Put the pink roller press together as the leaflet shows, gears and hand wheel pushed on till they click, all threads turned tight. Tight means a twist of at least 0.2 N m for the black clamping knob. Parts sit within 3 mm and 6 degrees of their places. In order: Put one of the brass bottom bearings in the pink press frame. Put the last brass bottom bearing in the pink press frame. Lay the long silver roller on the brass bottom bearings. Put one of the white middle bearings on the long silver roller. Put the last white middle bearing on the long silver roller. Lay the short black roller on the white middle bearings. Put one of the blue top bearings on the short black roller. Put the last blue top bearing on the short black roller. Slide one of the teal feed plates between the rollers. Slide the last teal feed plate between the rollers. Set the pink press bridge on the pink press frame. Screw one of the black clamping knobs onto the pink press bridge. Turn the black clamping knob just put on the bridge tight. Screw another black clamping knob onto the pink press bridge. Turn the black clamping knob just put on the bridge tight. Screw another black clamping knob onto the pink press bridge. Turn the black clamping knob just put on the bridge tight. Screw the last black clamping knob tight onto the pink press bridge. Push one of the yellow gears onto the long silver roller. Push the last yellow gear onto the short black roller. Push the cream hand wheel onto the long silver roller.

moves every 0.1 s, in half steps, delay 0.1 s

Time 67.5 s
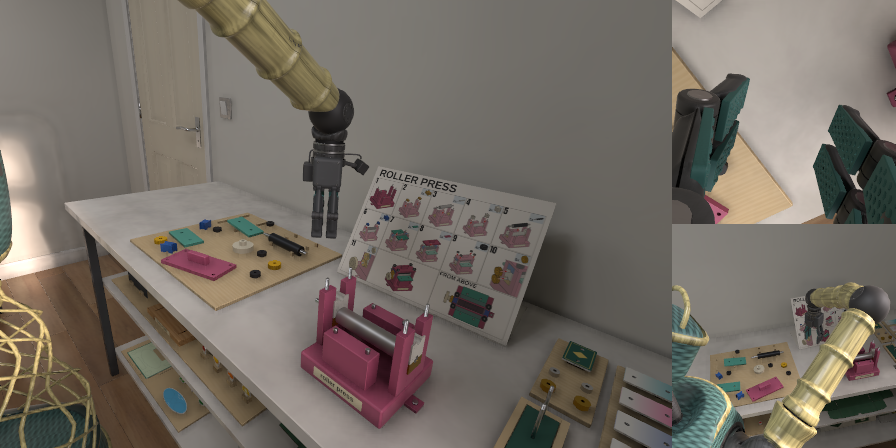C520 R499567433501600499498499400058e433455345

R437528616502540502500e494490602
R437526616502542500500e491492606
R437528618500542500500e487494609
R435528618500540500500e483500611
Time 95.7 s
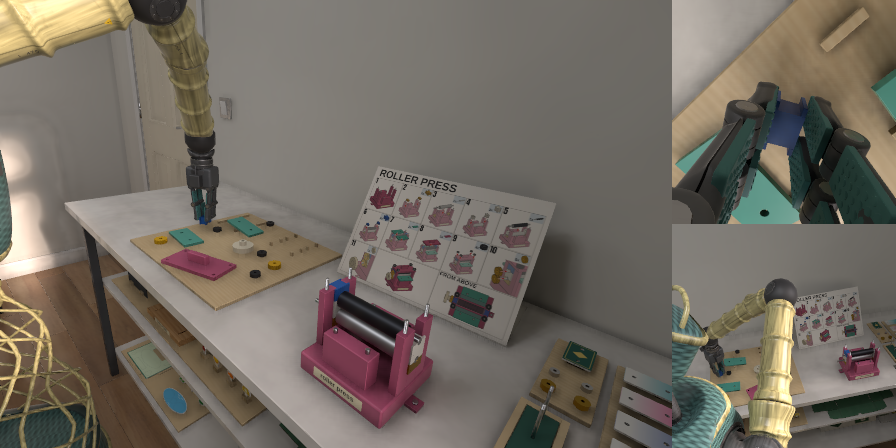C520 R406592511501600500599500484021e424462414

R573466414498508502500e530476406
R584472403500510502500e530478396
R586474401500512500500e525478393
R584474401498512500500e521482395
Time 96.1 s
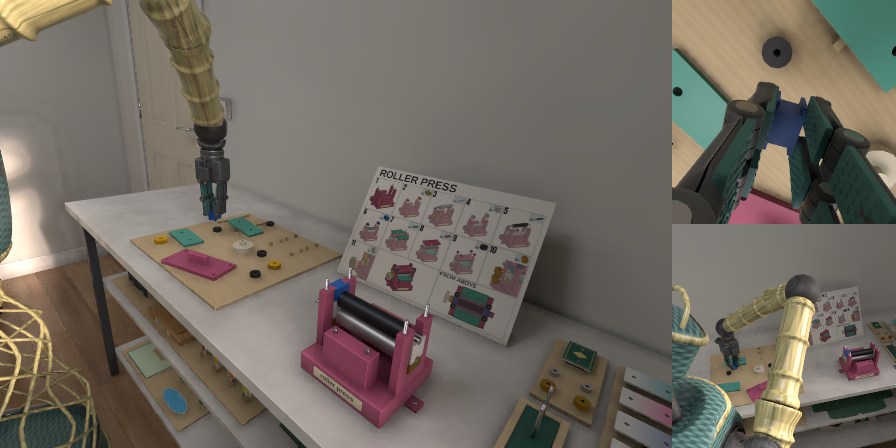C520 R420585495500600501598500478021e429458397

R584472401498510500500e515486395
R586472401498510498500e511488394
R586474401498510500500e508492396
R586472401498510500500e504494400
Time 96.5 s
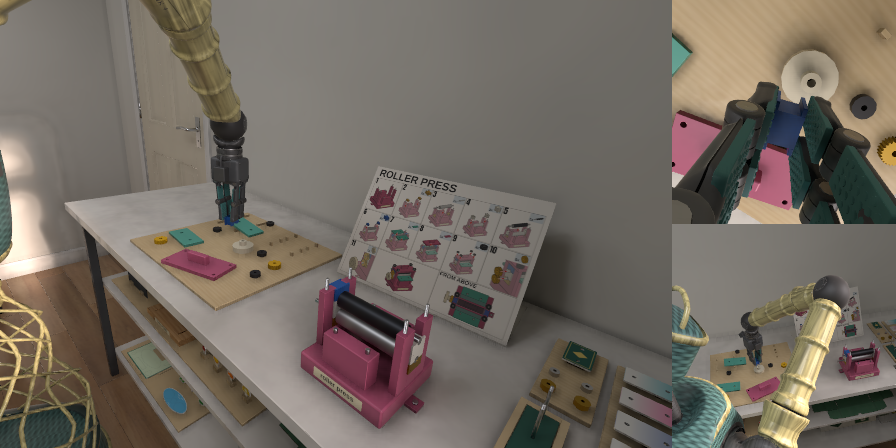C520 R441578470500600501595500469021e433454367

R586474403500510500500e500498402
R586474403500510498500e496500404
R586472401498512498500e494502409
R586472401498512500500e491504413
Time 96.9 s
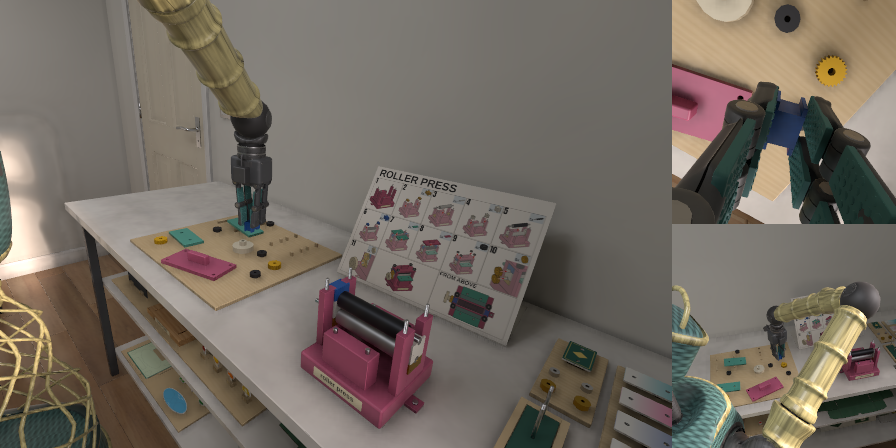C520 R461572448500600501592500462021e433454345

R586474403498510500500e491508419
R586474403498510500500e489510423
R586474403500510498500e486510429
R584472401500510498500e486510435
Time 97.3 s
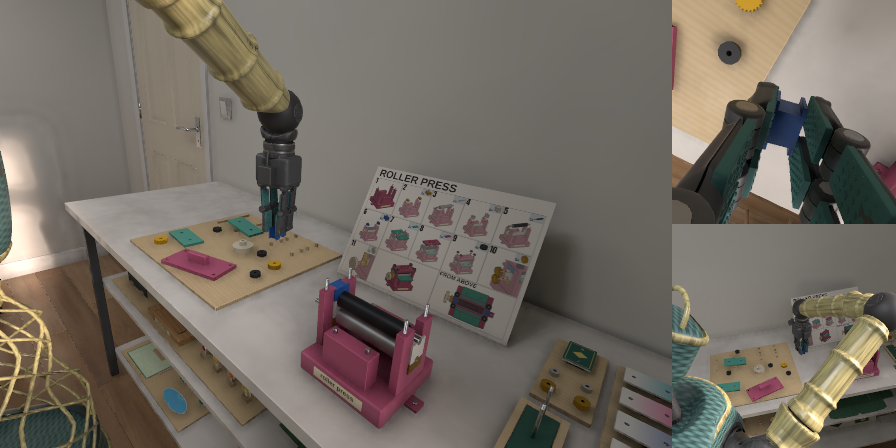C520 R480566426500600501589501454021e431457327

R584472401498510500500e490514441
R586474403498510500500e491516449
R586478403498512498500e493516455
R586480403498512498500e494518462
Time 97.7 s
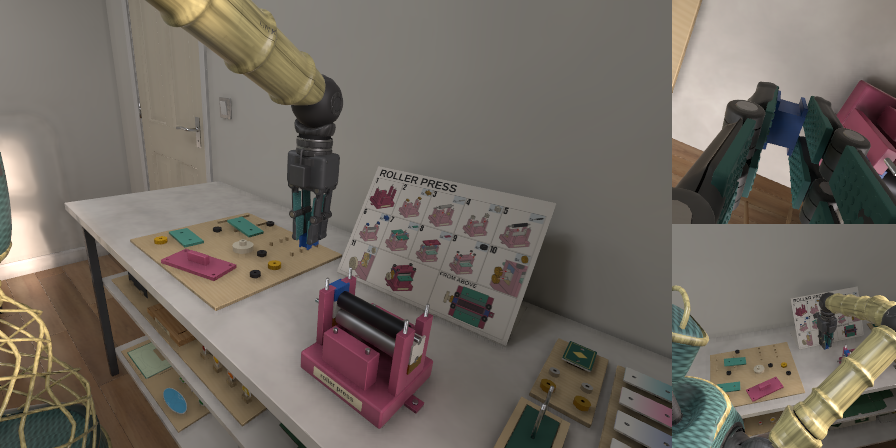C520 R497561406500600501585501448021e429460317

R586484403500510498500e498522468
R588492401500510500500e502526474
R588496401498510500500e505528482
R586502403498510498500e509530489
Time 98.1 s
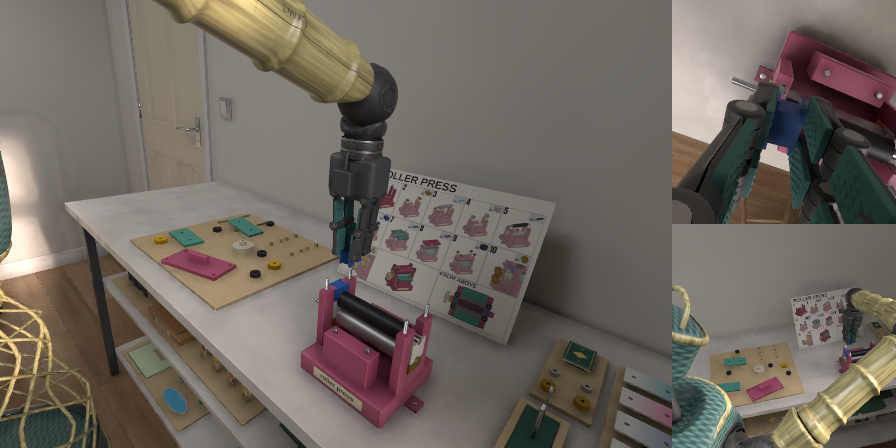C520 R516558384500600501581501441021e428465309

R582506409498510498500e512532495
R567512426498508498500e514530501
R549524447498506498500
R528530472498504498500
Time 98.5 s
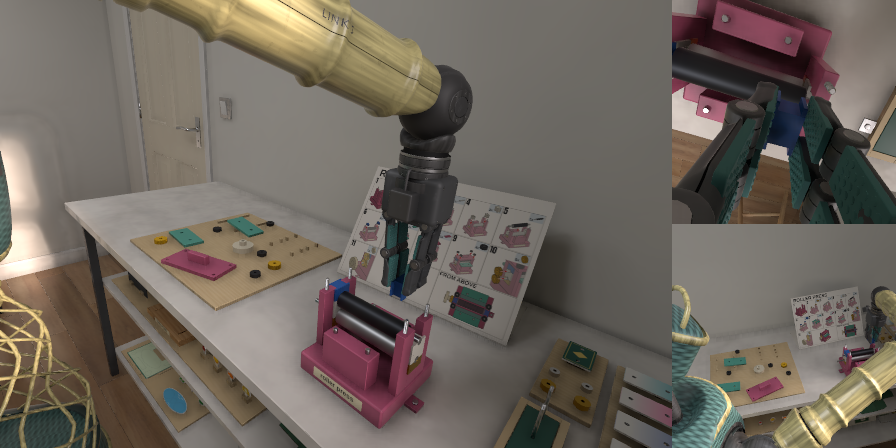C520 R533559364500600501576501435021e431472308

R511528491
R500516500
hold
hold
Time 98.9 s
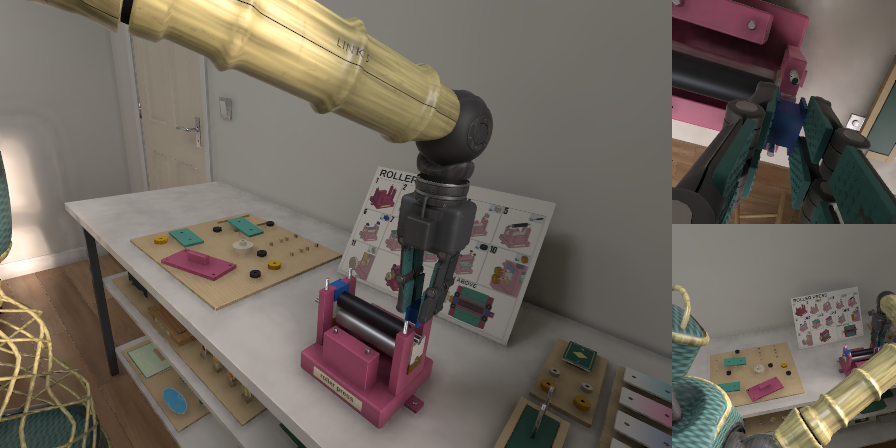C520 R537565359500600500575500434021e433476308

hold
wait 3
R498498504
hold
hold
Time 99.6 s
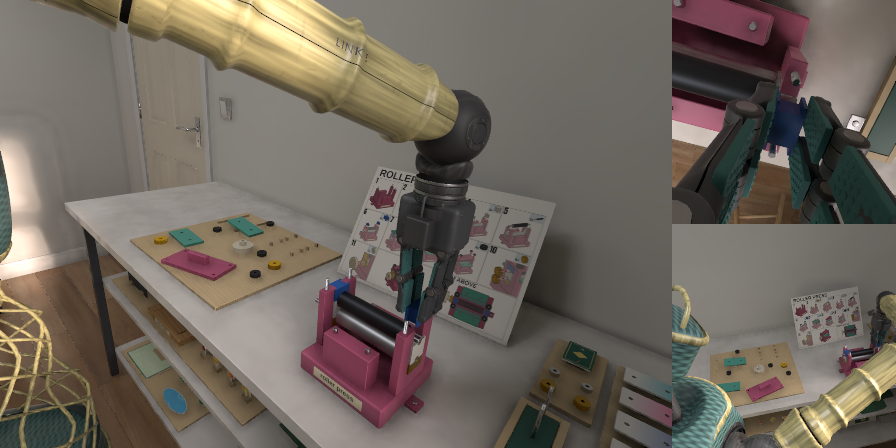C520 R537565359501600500575500434021e433475308

hold
R498504500
R500512500502502500500
R500514500
R500512500
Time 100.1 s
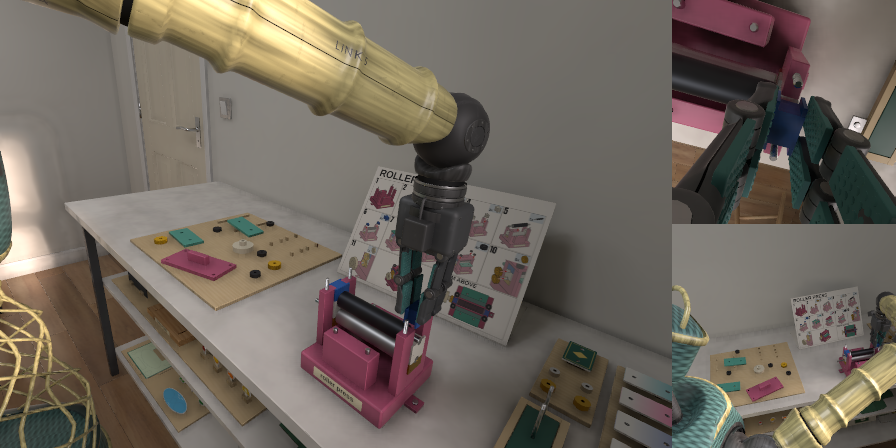C520 R537566360501600501575500434021e433476308

R498508502
R498506502
hold
hold
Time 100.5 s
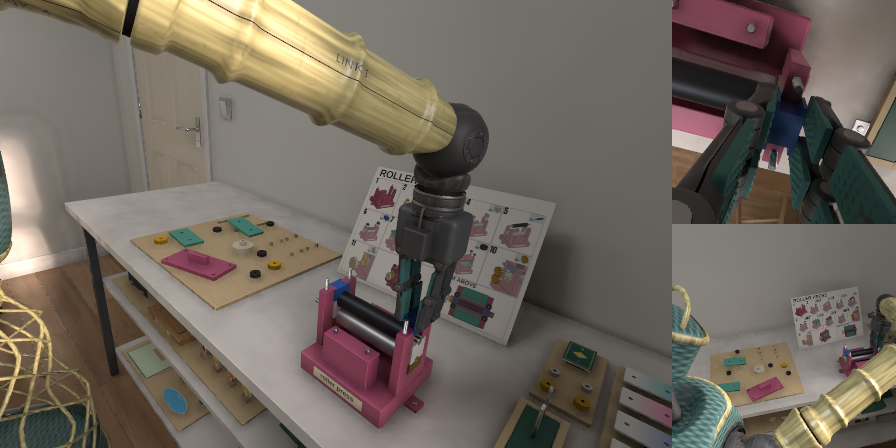C520 R537569360501600501575500433021e433477308

hold
R498504502
R500510502
R500516502
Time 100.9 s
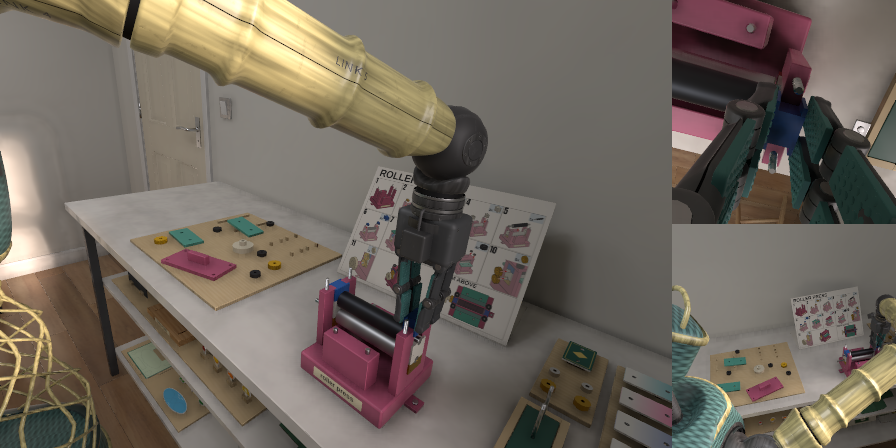C520 R537570360501600501575500433021e433477308

R498518502
R498514500
R498510500
hold
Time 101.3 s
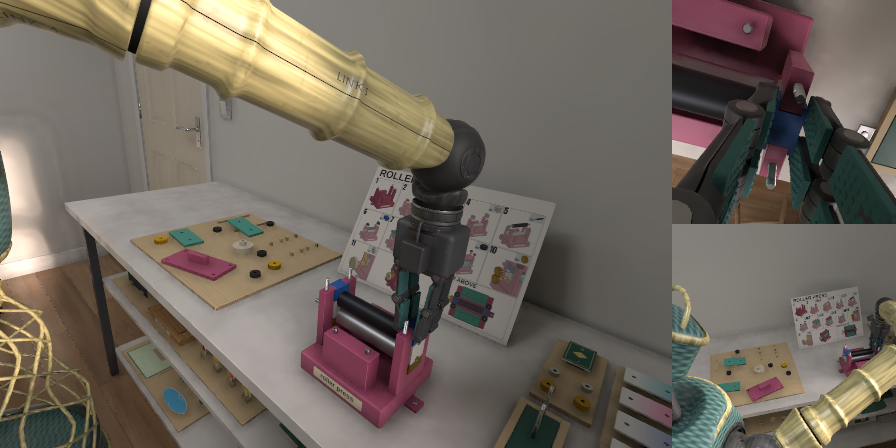C520 R537573360501600501575500433021e434479309

R498504502500500500510
R500504502500500500509e498508494
hold
hold
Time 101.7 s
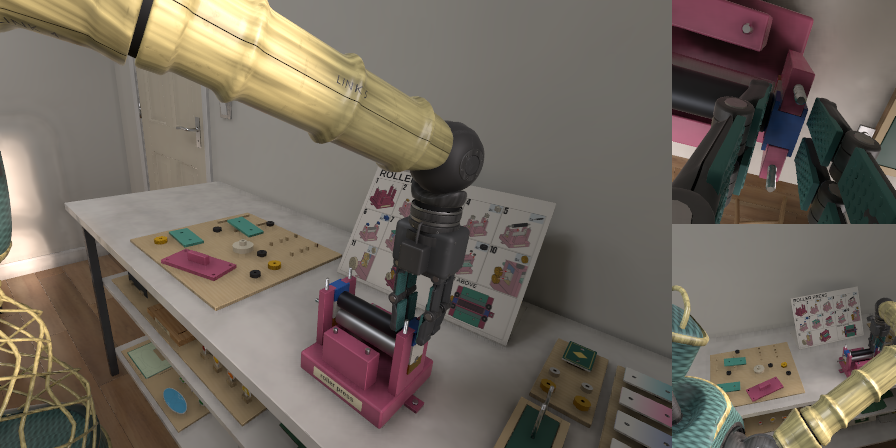C520 R537573360501600501575500433029e434479309

hold
hold
R498488502
R498472504500500500540
R491452515500496498540
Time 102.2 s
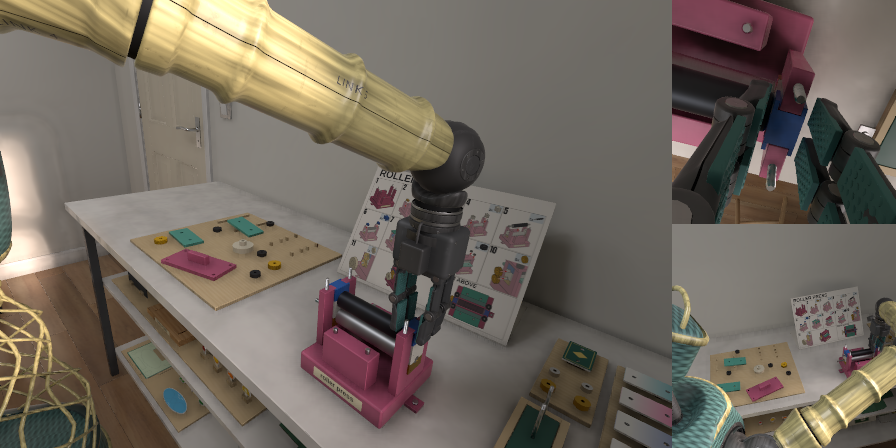C520 R537573359500600501575500433030e434479308

R480444529500492498540
R465458554500484500531
R451480579502476500500e494480506
R440496596502472500500e498486508
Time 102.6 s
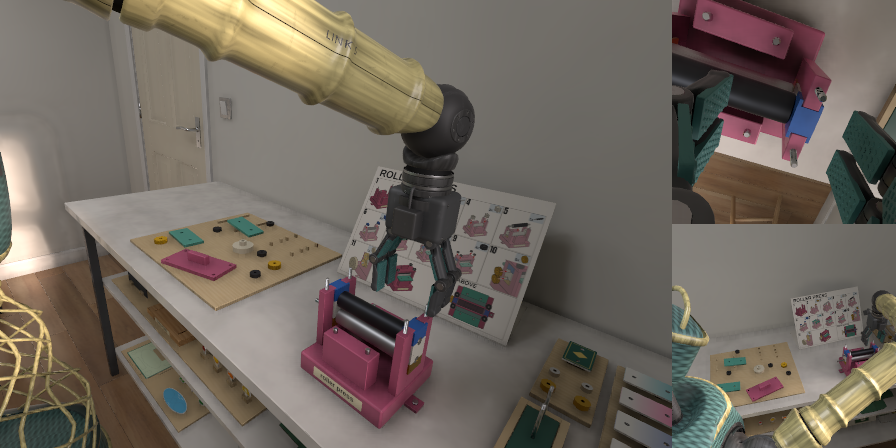C520 R533563366501600501579500439083e432473309

R433502606502468500500e501486516
R429506610502466500500e505486524
R429510612504468500500e508488531
R431514610504468500500e510492535
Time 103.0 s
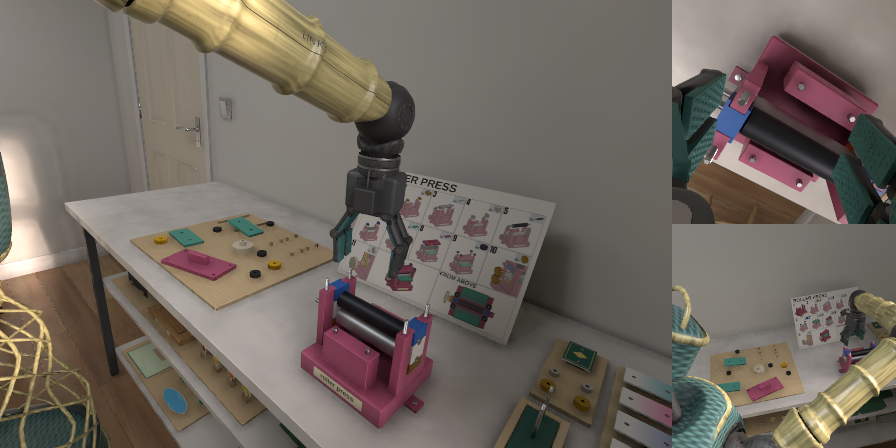C520 R519563389501600503591500459084e432469312

R431516608504468502500e514496541
R431520608504468502500e515498545
R429520610502466500500e517500549
R429518608502468500500e519504553
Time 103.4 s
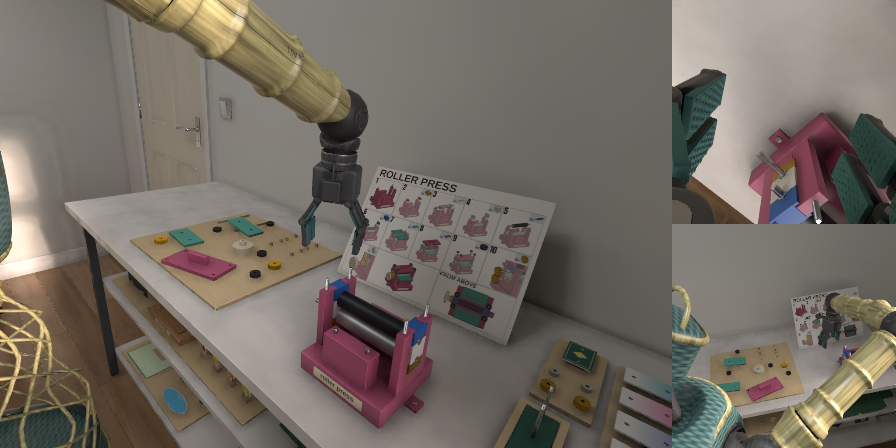C520 R503567413500600505599501483084e434467321

R431518608504468502500e517504557
R431518608504468502500e518506563
R431518610504468502500e518508567
R431518608504468500500e516508571
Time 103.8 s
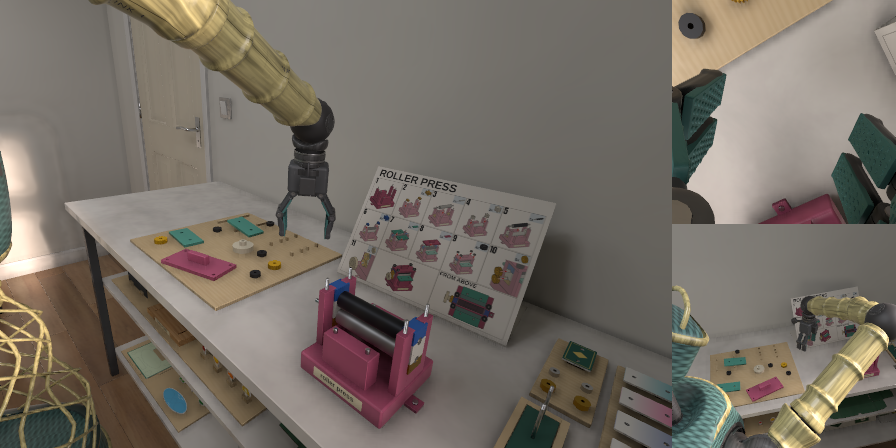C520 R488571437498600506600501508084e438468335

R431520608504468500500e513510575
R431518608504468500500e513514579
R431518608504468502500e511516581
R431518608504468502500e509518585
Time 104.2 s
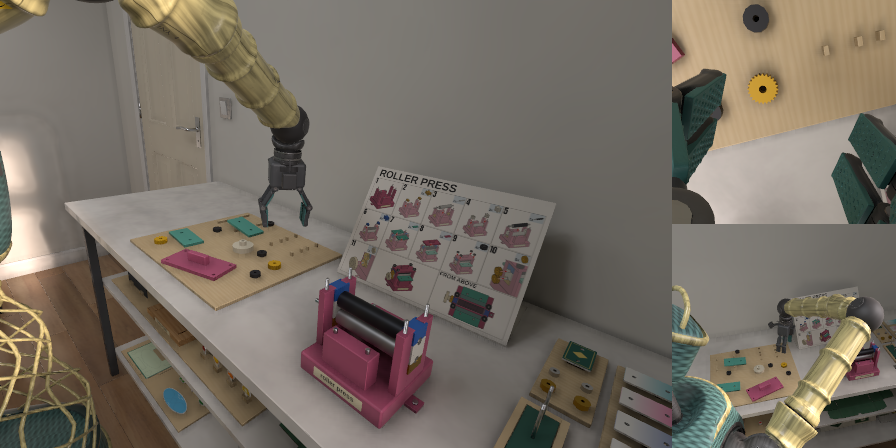C520 R471576464496600508593501536084e442471357

R431518606504468500500e507522587
R431518608504468500500e503524588
R431518606504468500500e500528592
R431518604502468500500e496528590
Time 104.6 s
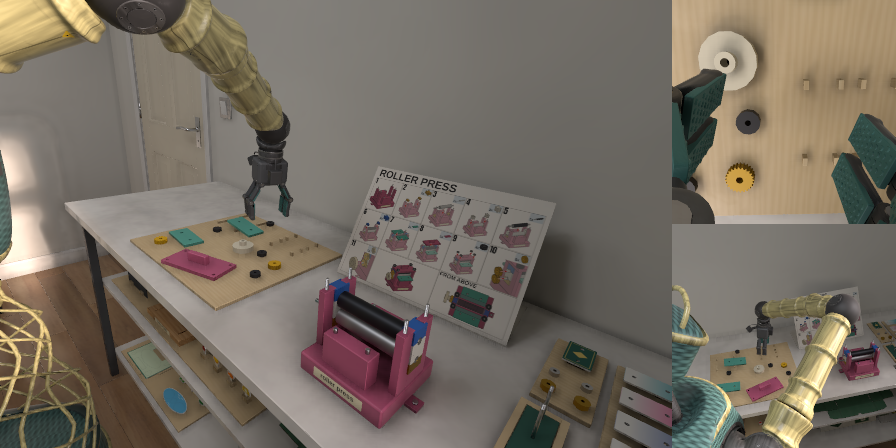C520 R457579485493599508583501555084e443475372

R438518596504470500500e493526586
R451530575504478500500e494530570
R467538552502484500500e497532552
R482538527e500528530
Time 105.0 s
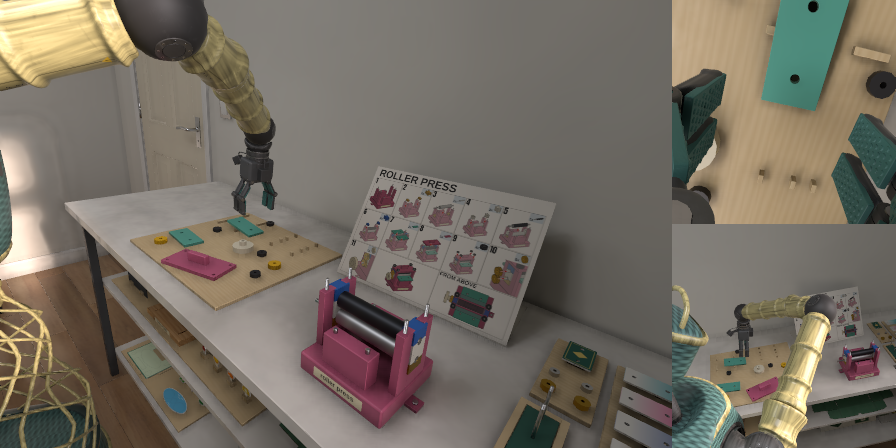C520 R444585506491599508569500572084e441481391

R493530510502498500500
R498518500
hold
hold
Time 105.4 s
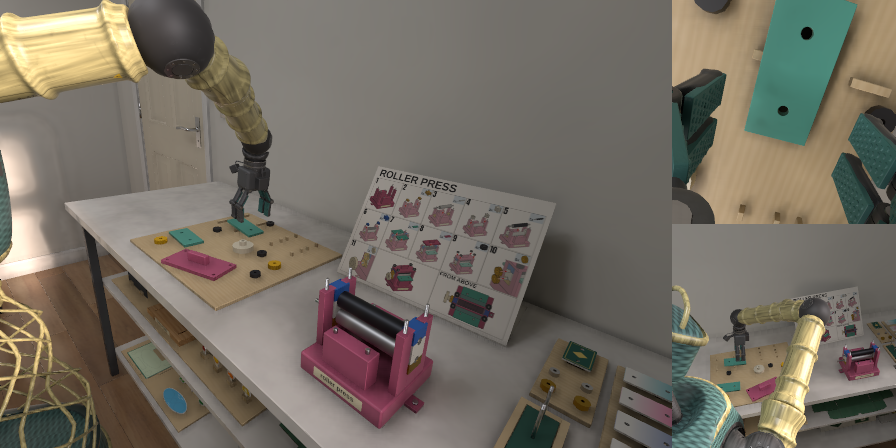C520 R442591509491599508567500575084e442485395

hold
hold
hold
R500500498
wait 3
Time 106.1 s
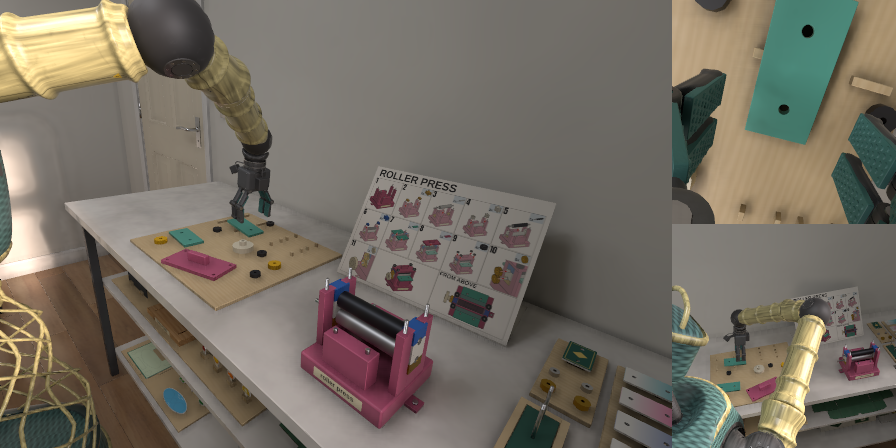C520 R442591509491599508567500575084e442485395

R502514500500498500485
R502528500
R500538500
R500538500
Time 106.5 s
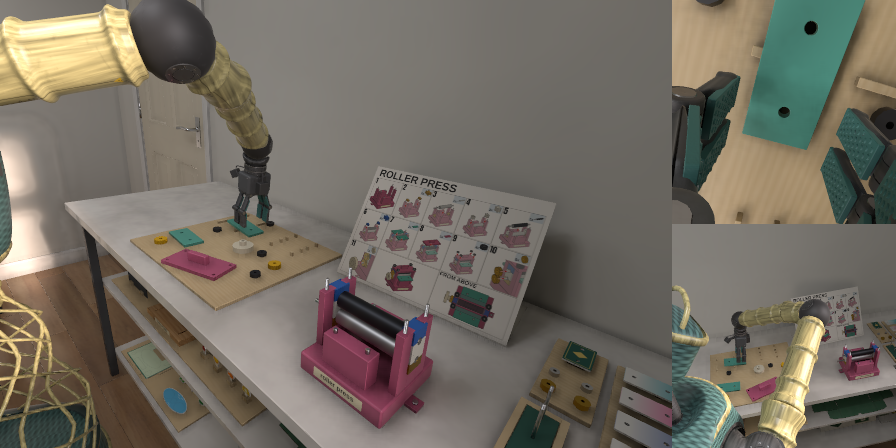C520 R442595509491599508566500575069e442487396

R500534500500498500500
R500526500e506524498
R500514500e504514498
hold
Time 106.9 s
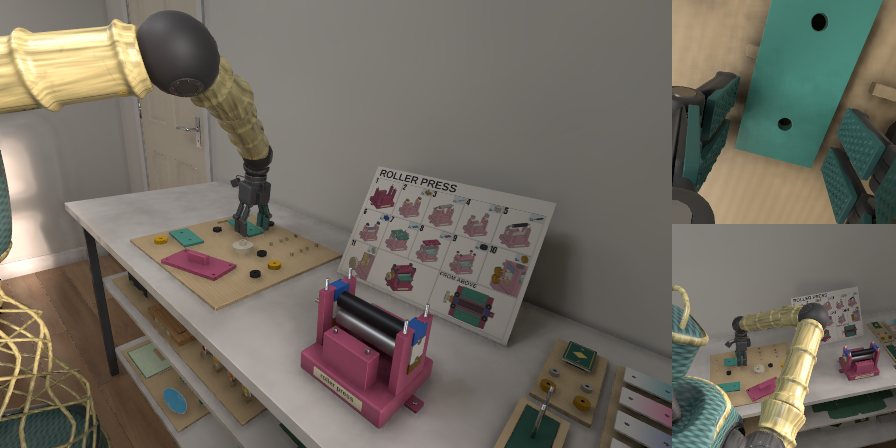C520 R442603509490599508565500576069e443492397

hold
R498500500500500500472
R500500500
hold
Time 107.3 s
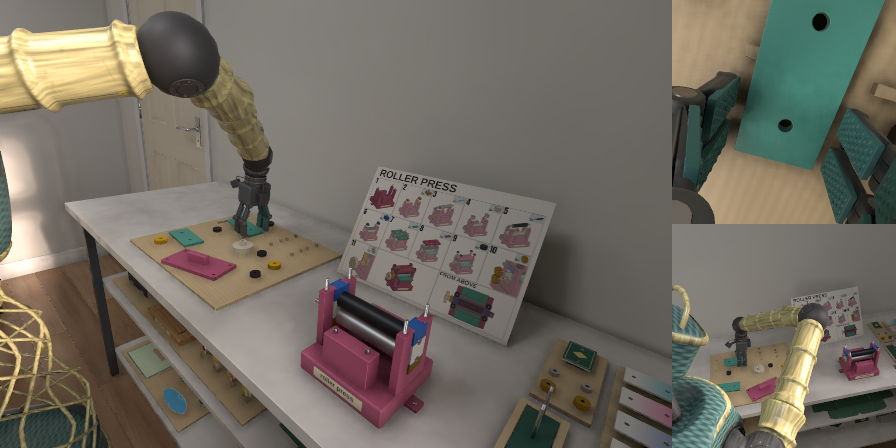C520 R442603509491599508565500576063e443492397

hold
hold
hold
R500486500
R502468496
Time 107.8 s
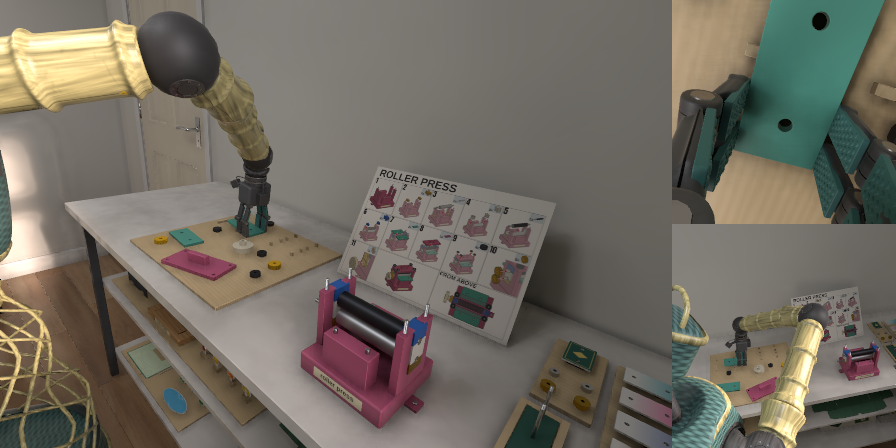C520 R442602509491599508565500576055e443491397

R513450483
R528440464e505470456
R548446437498498498500e508470434
R565460414496496498500e511476423
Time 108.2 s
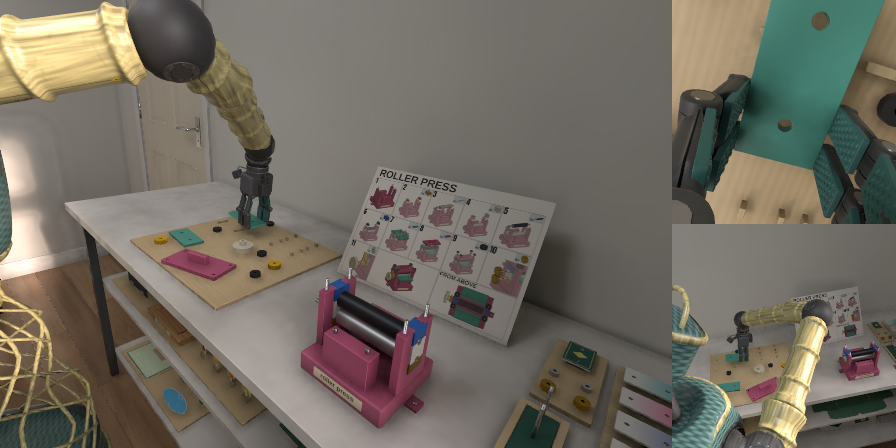C520 R445593505491599508565500576055e443486391

R574466402494496498500e509478414
R576468399494496498500e507482414
R576468399494496498500e503484416
R578468399494496498500e501486418
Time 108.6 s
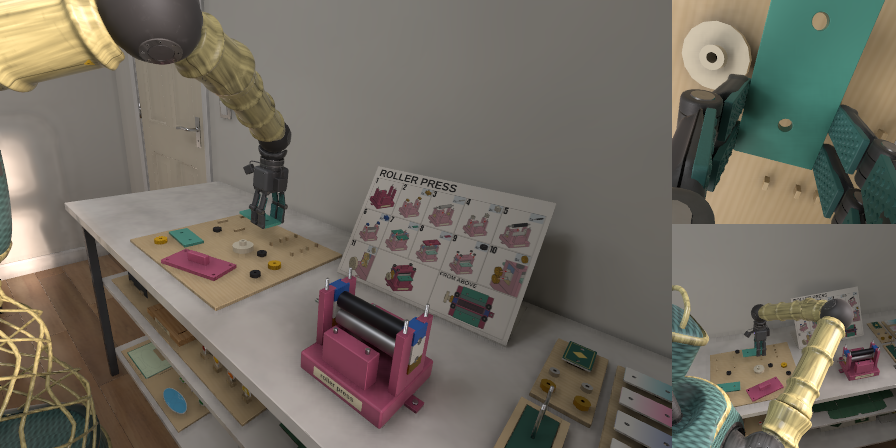C520 R461585485493600505563500578055e445481373

R578468399494496498500e499488422
R578466399494496498500e495486424
R576468399494498496500e492488427
R576468399494498496500e492492431
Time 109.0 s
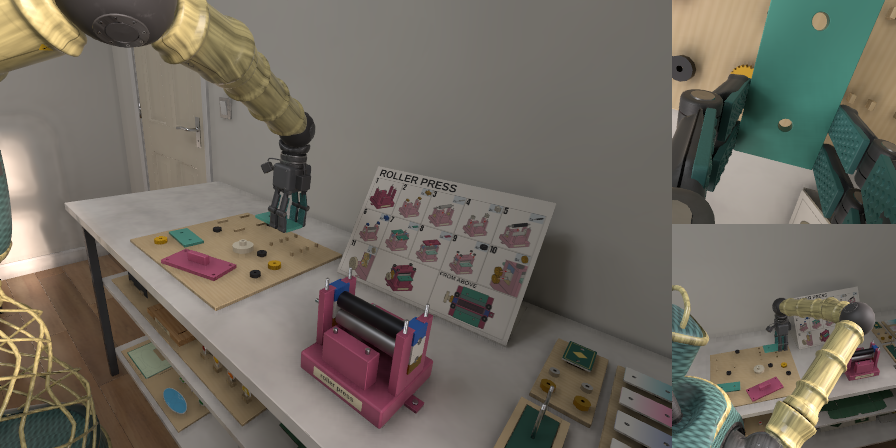C520 R478577462495600501561502580055e445478355

R576468399494496498500e492494437
R576468399494496498500e490494439
R576468401496496498500e489496443
R578466401496496496500e489498447
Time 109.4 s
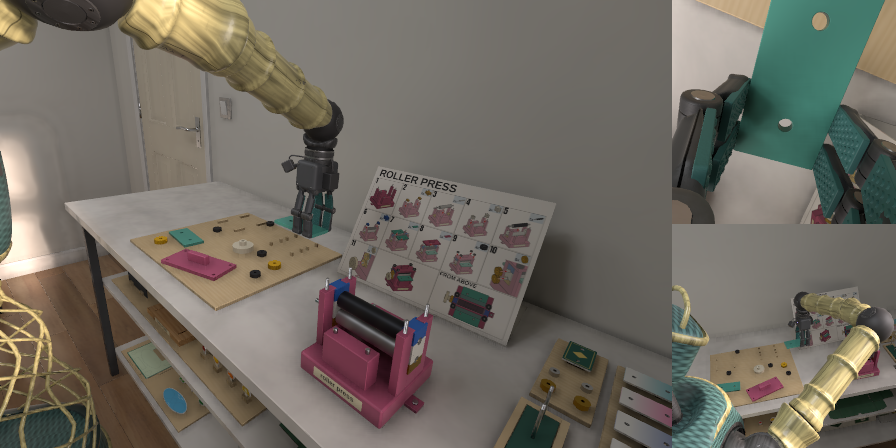C520 R495570439497600498559504581055e443477339

R578466399494496496500e489498453
R576468399494496496500e490500459
R576472401494496496500e492504463
R578478399494496496500e494506470
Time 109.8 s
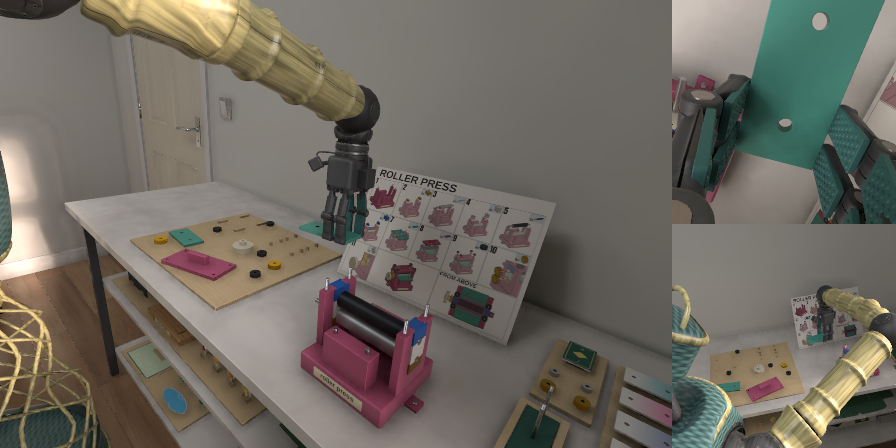C520 R515563413500600494556505583055e440477326

R581486397494496496500e496510474
R578492399494496496500e499516478
R572498408e501518484
R561506420496498496500e503518488
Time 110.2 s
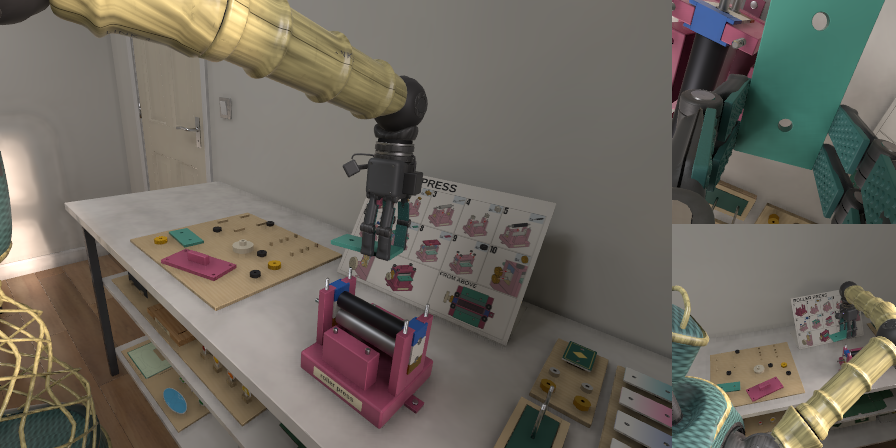C520 R532560390502600491554507584055e439481321

R542526444
R524546471496498498500
R511562491
R502564502
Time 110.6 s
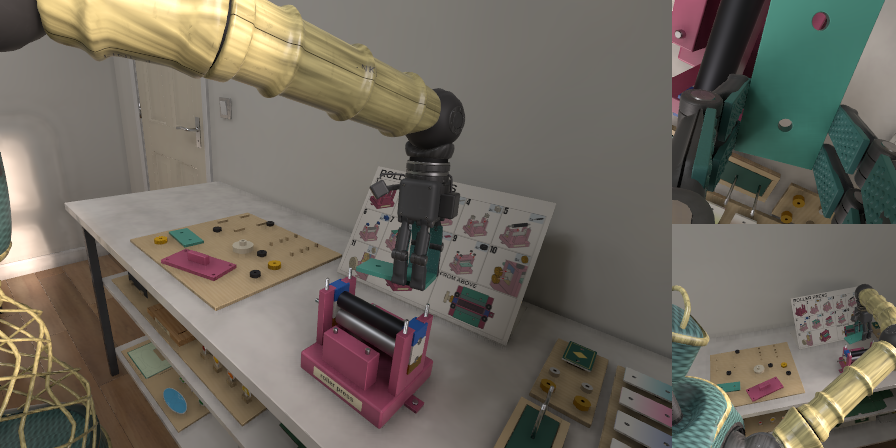C520 R541567379503599489553508585055e441486321

R498552504e506528498
R498534502
R498518500
R498504502
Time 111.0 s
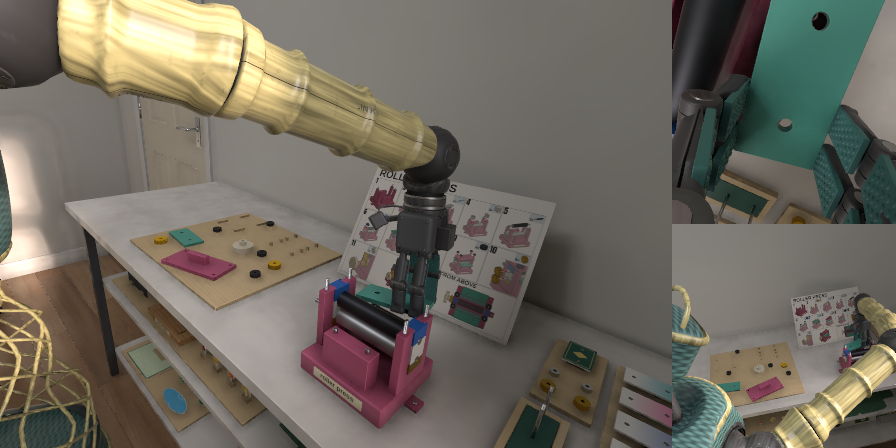C520 R541578379503599489553508585055e442490321

hold
hold
hold
hold
hold
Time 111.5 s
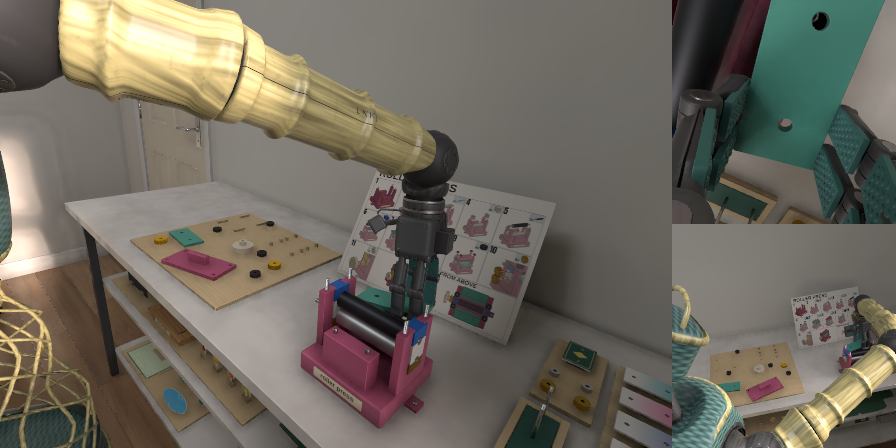C520 R541578379504599489553508585055e442490321

R498498504
hold
hold
hold
R496498496502502500500
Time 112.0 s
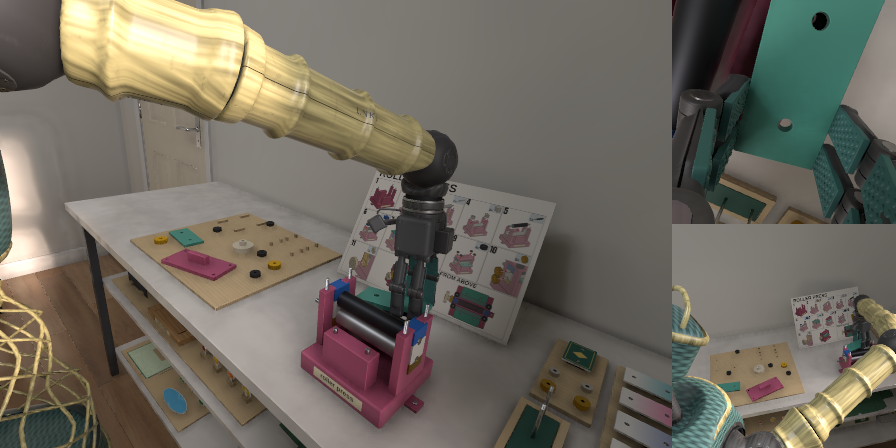C520 R540578379504599489553508585055e442490321

R493500492
R494504494
R498506498
R500510500
